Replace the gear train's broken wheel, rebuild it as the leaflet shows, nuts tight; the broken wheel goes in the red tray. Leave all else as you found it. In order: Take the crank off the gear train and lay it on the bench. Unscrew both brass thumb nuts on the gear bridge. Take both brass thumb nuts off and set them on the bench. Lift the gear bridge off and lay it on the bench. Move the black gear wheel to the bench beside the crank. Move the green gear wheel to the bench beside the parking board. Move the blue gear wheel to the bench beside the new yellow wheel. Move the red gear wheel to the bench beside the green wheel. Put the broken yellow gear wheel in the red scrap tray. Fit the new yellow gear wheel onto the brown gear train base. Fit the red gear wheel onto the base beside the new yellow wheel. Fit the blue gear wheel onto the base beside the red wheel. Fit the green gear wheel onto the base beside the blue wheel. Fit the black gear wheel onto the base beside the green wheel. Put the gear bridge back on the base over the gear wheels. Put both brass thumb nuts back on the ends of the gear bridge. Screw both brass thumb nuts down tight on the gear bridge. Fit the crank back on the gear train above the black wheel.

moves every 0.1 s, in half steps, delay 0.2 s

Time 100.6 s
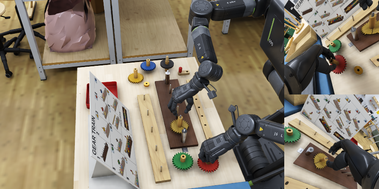C545 R539743469500600500401500487029t515525624i523569626m506568625r490541566l479539560e563676551 L562753420500600500599500513012t515467624i524439625m506441625r490457556l478458551e645679375

hold
R502498501
hold
R502500501
R501512503
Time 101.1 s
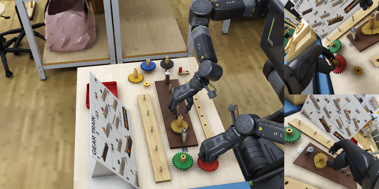C545 R539743470500600500401500487029t515525624i523569626m506568625r490541566l479539560e563676551 L562753420500600500599500513012t515467624i524439625m506441625r490457556l478458551e645679375

R502528501
R502538501
R502540501e505546498
R502538501e507558499
R502536501e509560500
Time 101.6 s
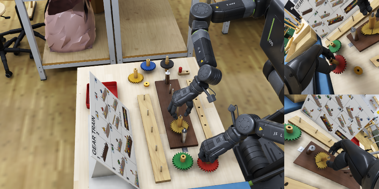C545 R539750469500600500401500487029t515525624i523569626m506568625r490541566l479539560e563681550 L562753420500600500599500513012t515467624i524439625m506441625r490457556l478458551e645679375

R502522501e507538499
hold
hold
hold
hold
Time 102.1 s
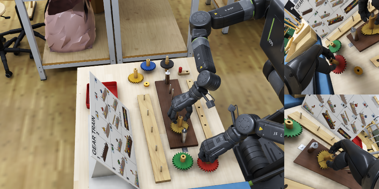C545 R539755469500600500401500487029t515525624i523569626m506568625r490541566l479539560e564689551 L562753420500600500599500513012t515467624i524439625m506441625r490457556l478458551e645679375

hold
R500496504 L503498504
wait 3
Rt500503500i500496500m500497500 L501510503
Rt500508500i500494500m500495500 L501522503
Rt500510500i500494500m500495500 L504528502
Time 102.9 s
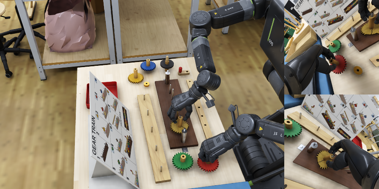C545 R539755470500600500401500487028t515525624i523568626m506568625r490541566l479539560e564689551 L562754420500600500599500513012t515467624i524439625m506441625r490457556l478458551e645680376

Rt500504500i500493500m500495500 L502520501
Rt500499500m500495500 L502512501
Rt500503499i500498499m500499499 L501502503
Rt501509498i500497499m500499499r500500498l500501499 L501498503
R502494501t501513497i499497498m500498498r500500497l500500497
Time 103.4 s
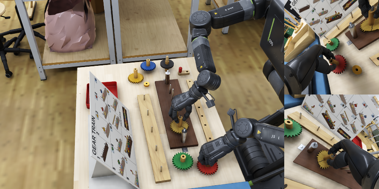C545 R539755470500600500401500487015t515530625i523560626m506561625r490541566l479539560e564689551 L563759420500600500599500513012t515467624i524439625m506441625r490457556l478458551e643681376

R502472501l501500497
R499446502t501512497i499495498m500497499r500500497l501500497
R499418502t502512496i499494498m500496498r500500497l501501497
R499404502t502514495m499495498e492446503
R499408502r499500497l500500498
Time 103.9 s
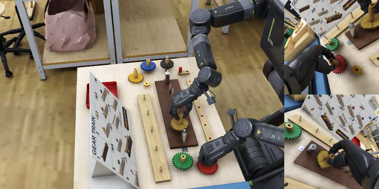C545 R539747470500600500401500488013t514532624i523560625m507561624r491540562l479539556e563685552 L563759420500600500599500513012t515467624i524439625m506441625r490457556l478458551e643681376

R501424507t502513496l500500498
R496444530i499493498m500495498r500500497l500500498
R491458558r500501497l500501498
R484476590e492482583
R481488609e497486599
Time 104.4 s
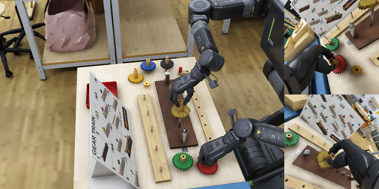C545 R538729477500600500401500488012t515533624i523561625m506561624r490541558l479540552e562676558 L562759420500600500599500513012t515467624i524439625m506441625r490457556l478458551e643681376

R480496617r500501499l500501499e505492612
R479498619e513496614
R480500620e520498608
R479498619r499501499e527496607
R476498615e533496599
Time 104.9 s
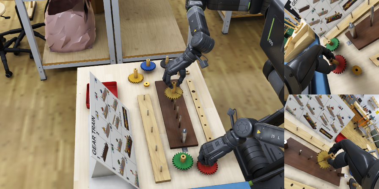C545 R532729502500600500401500487012t515533624i523560625m506561624r490542556l478541551e563674585 L562759420500600500599500513012t515467624i524439625m506441625r490457556l478458551e643681376

R467498615e539498597
R447496601e534498575
R424498581e522498545
R402498549e504498506
R388498523e487500473
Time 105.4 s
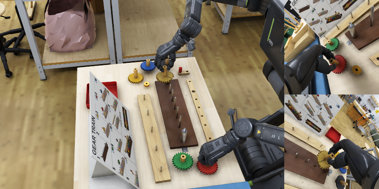C545 R521729527500600500401500487012t515533624i523560625m506561624r490542556l478542551e571674606 L563759420500600500599500513012t515467624i524439625m506441625r490457556l478458551e644682376

R384498500e476504450
R383496489e470504434
R382498486t501512497r500501500e469506422
R384500487e469510411
R393514487e474518404
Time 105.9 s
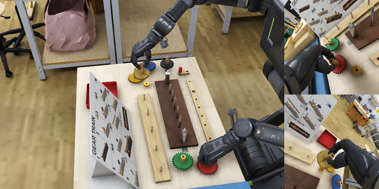C545 R493729528501600500401501487012t515533624i523560625m506561624r490543556l478542551e565674594 L562759420500600500599500513012t515467624i524439625m506441625r490457556l478458551e643681376

R406532487e480526401
R442552491 Lt501490497
R475558496
R498542499
Lt501489497
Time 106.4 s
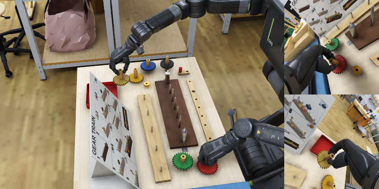C545 R474738526501600500401501487012t515533624i523560625m506561624r490543556l478542551e562680575 L562759420500600500599500513012t515467624i524439625m506441625r490457556l478458551e644681376

R502500501 Lt501491497
hold
hold
hold
Lt501493498i499504499m500502499
Lt500498500i500501500m500501500
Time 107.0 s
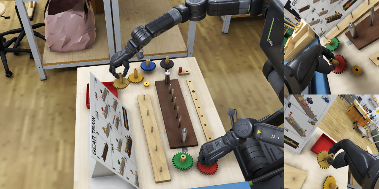C545 R474740525500600500401500488012t515533624i523560625m506561624r490543556l478542551e562681575 L562759420500600500599500513012t515467624i524439625m506440625r490457556l478458551e644681376

Lt500501500i500499500m500499500
Lt500501500i500499500m500499500
Lt500502500i500498500m500498500
L502496501t500502500i500497500m500497500
L501486503t500506500i500494500m500493500r500501501l500501501
L501472503m500493500r500503503l500500503
L501462503r500502506l500501504
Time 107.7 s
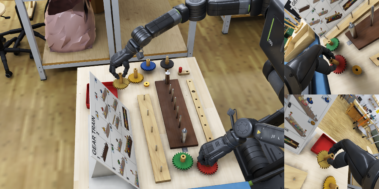C545 R474740525500600500401500488012t515533624i523560625m506561624r490543556l478542551e562681575 L562759420500600500599500513018t515470624i524436625m506438625r490457556l478458551e644681376

L502456501r500501504l501502506
L502440501r500500503
L501424503r500500502l500501502
L504422502r500500502l500500502
L506434501500502500500r500500502
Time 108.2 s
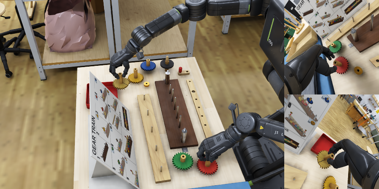C545 R474740525500600500401500488012t515533624i523560625m506561624r490543556l478542551e562681575 L562748420500600500599500513029t515475624i524432626m506431625r490460562l478460558e647678375

L506460501r500500502
Lr500500502
Lr500500502l501501501
hold
hold
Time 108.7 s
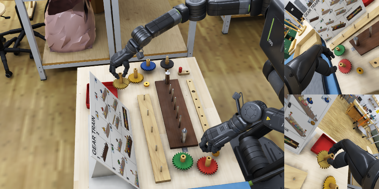C545 R474740525500600500401500488012t515533624i523560625m506561624r490543556l478542551e562681575 L563737420500600500599500512029t515475624i524432626m506431625r490460565l478461559e649676375

B504500500
B515500500
R499500502 B529500500
B539500501
L488504501499500497500 B541500501
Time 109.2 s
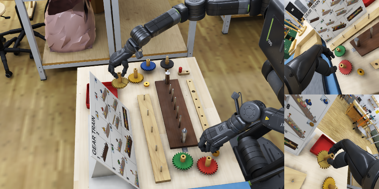C545 R469739525499600500401499488012t515533624i523560625m506561624r490543556l478542551e556681574 L559737420499600500599501512029t515475624i524432626m506431625r490460566l479461560e643676374

Rt500512496m500494497 B534500500
B520500500
hold
hold
hold
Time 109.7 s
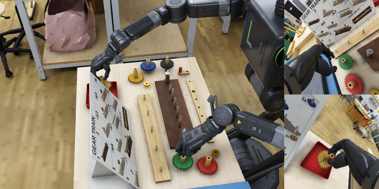C545 R453740522500600500401500487012t514533624i523560625m506561624r490543556l478542551e542681573 L543737418500600500599500512029t515475624i524432626m506431625r490460566l479461560e630676372

L496500500
hold
hold
hold
hold
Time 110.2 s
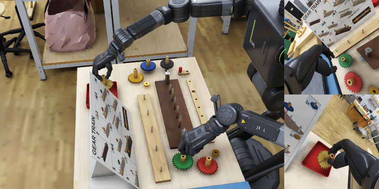C545 R454740522500600500401500487012t514533624i523560625m506561624r490543556l478542551e542682572 L543738417501600500599500512029t515475624i524432626m506431625r490460566l479461560e630676372

Rt502513496i499494498
hold
hold
R501524503
R503548504497500501500
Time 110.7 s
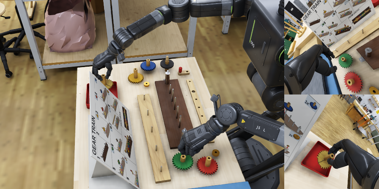C545 R454740523500600500401500487012t514533624i523560625m506560624r490543556l478542551e542681572 L544737417500600500599500512029t515475624i524432626m506431625r490460566l479461560e630676372

R504568504
R503568504496500503500
R503560504
R501544503
R501522503
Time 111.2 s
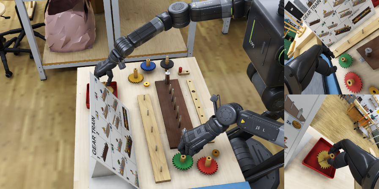C545 R454755523499600498401499487012t514533624i523560625m506560624r490543556l478542551e543690570 L544737417500600500599500512029t515475624i524432626m506431625r490460566l479461560e630676372

hold
hold
hold
Rt501506498i500497499m500497499
Rt499500500i500499500m500499500
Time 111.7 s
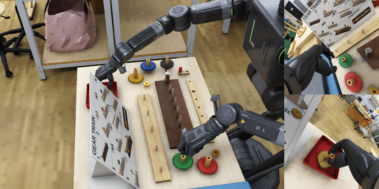C545 R454758523499600498401499487012t514533624i523560625m506560624r490543556l478542551e544691569 L544737417500600500599500512029t515475624i524432626m506431625r490460566l479461560e630676372

Rt500499500i500501500m500501500
Rt500499500i500502500m500502500
R502498501t500499500i500503500m500503500
R502496501t500498500i500503500m500503500
R502486501t501494500i500506500m500506500r500498503l500500502
R502474501501500498500m500505501r500499503l500499503
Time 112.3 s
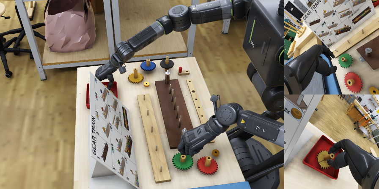C545 R454758523499600498401499487018t514530624i524563625m506564624r490543556l478542551e543691569 L544737417500600500599500512029t515475624i524432626m506431625r490460566l479461560e630676372

R501464503i500504500r500498506l501498506
R502458501503500499500r500500504l501498505
R505442503l500500503e493464514
R516426504r500500502l500500502
R547438508r500500502l500500502
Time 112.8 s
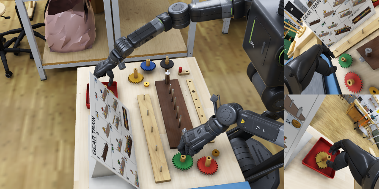C545 R454749523500600500401500487029t515525624i524568625m506569625r490541562l479539557e543687571 L544737417500600500599500512029t515475624i524432626m506431625r490460566l479461560e630676372

R581464512r500500502
R589486513r500500502
R572494512
R542500505r500499501
hold
